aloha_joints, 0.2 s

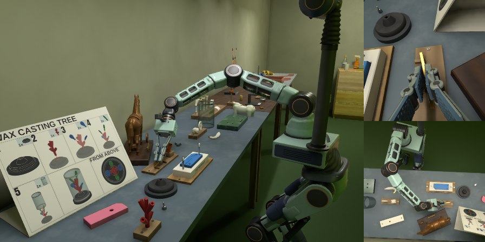R joints -3 69 53 72 -2 47 95, 482 500 42, -28 67 -68, 92 39 0, 6. Torso joints 274. Base. Camera -346 1399 554, 59 -76 -27, -79 -61 -1
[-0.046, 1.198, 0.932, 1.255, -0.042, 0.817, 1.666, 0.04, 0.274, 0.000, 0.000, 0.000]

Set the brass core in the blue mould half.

[-0.045, 1.189, 0.934, 1.257, -0.039, 0.822, 1.670, 0.00, 0.274, 0.000, 0.000, 0.000]
